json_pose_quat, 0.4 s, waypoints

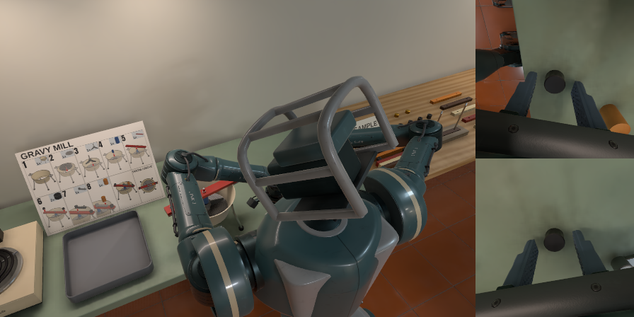R 415 -296 26, 0 0 -100, 1 -100 0, 47. L 322 -69 25, 0 0 -100, 97 -25 0, 47. Base. Camera -297 296 925, 71 -28 -65, -39 -92 -4
{"right": {"position": [0.415, -0.296, 0.026], "rotation": [0.002, -1.000, -0.004, -0.002], "gripper": 0.047}, "left": {"position": [0.322, -0.069, 0.025], "rotation": [0.001, 0.790, 0.614, 0.002], "gripper": 0.047}, "base": [0.000, 0.000, 0.000]}

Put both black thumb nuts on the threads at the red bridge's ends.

{"right": {"position": [0.416, -0.296, 0.016], "rotation": [0.001, -1.000, -0.004, -0.003]}, "left": {"position": [0.322, -0.069, 0.015], "rotation": [0.001, 0.790, 0.613, 0.001]}}
